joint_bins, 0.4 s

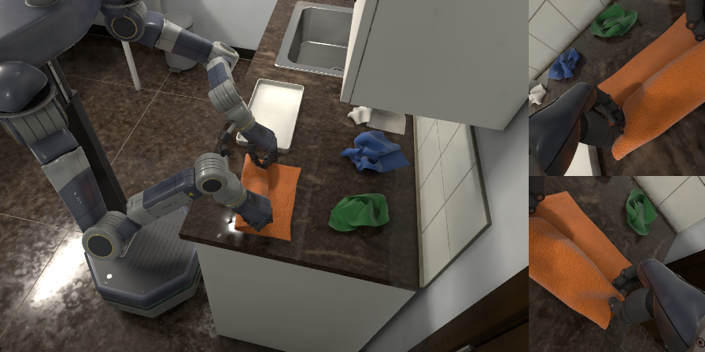R joints 32 42 -46 93 29 -90 8, 540 -170 935, -12 -3 -99, 96 26 -12, 2, tips 16 42 121, 23 60 124, 6 60 123, -9 41 58, -21 40 52. L joints 20 58 -75 94 29 -90 63, 513 29 935, -8 -1 -100, -100 -1 8, 0, tips 16 -45 120, 21 -57 123, 4 -61 124, -13 -60 122, -28 -62 109. Torso joints 604. Base. Camera 658 -655 1761, -11 61 -79, 97 23 3

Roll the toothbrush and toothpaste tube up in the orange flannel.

129 127 128 131 128 127 128 0 128 130 128 127 126 128 128 127 128 127 129 127 128 128 128 128 127 128 130 128 126 129 0 128 126 128 128 130 127 128 129 128 128 130 128 128 129 128 128 128 128 128
